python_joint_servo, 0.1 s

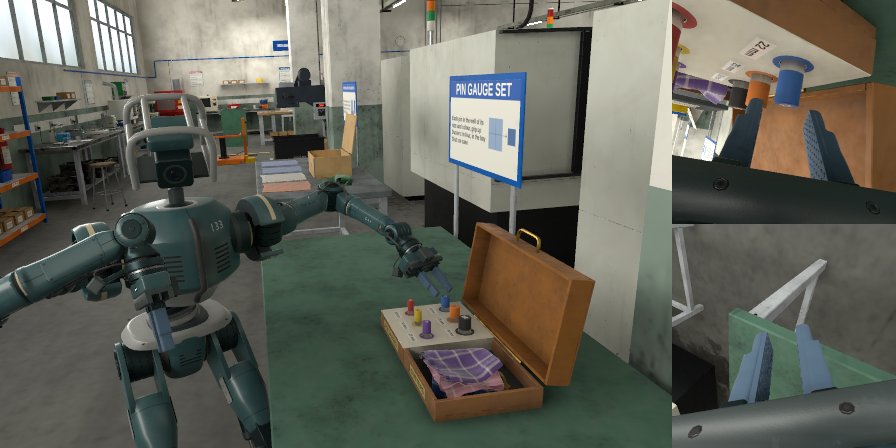R joints 93 48 -67 119 -100 102 -23, 453 -181 204, 43 1 -90, -90 0 -43, 22. L joints 78 115 -91 112 -84 21 -8, 405 549 98, 83 -1 -56, 2 100 1, 36. Torso joints 285. Base. Camera 1327 -395 634, -80 54 -26, 57 82 -5
right.servo_j([1.625, 0.834, -1.166, 2.082, -1.746, 1.781, -0.396])
right.gripper.move(0.022)
left.servo_j([1.364, 1.999, -1.594, 1.962, -1.472, 0.372, -0.136])
left.gripper.move(0.036)
torso.move(0.285)
base.move(0.000, 0.000, 0.000)

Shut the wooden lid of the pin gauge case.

left.servo_j([1.341, 1.998, -1.551, 1.978, -1.533, 0.404, -0.074])
